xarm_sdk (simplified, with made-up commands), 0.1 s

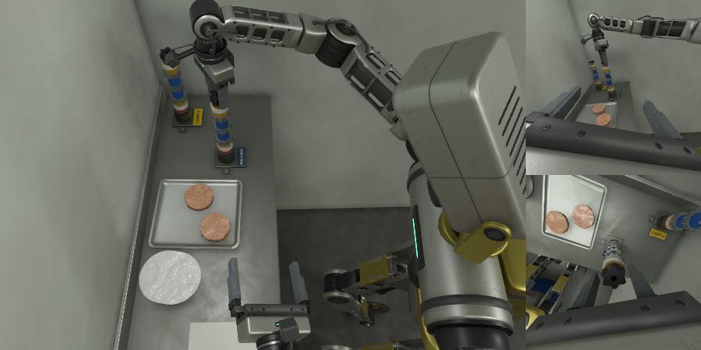R 530 -348 259, 0 0 -100, 61 -79 0, 52. L 370 68 265, 25 -97 -7, -89 -20 -42, 110. Base. Camera 344 304 930, 6 -54 -84, -99 -11 0
right.set_servo_cartesian([529.6, -347.6, 259.4, -179.9, 0.2, 37.6])
right.set_gripper_position(399)
left.set_servo_cartesian([370.0, 68.0, 264.7, -99.6, -65.1, -156.9])
left.set_gripper_position(850)
base.move(0.0, 0.0, 0.0)

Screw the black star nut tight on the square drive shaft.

right.set_servo_cartesian([529.7, -347.7, 259.3, -179.9, 0.2, 64.1])
left.set_servo_cartesian([370.0, 68.0, 264.6, -99.6, -65.1, -156.9])
base.move(-0.1, 0.0, 0.0)
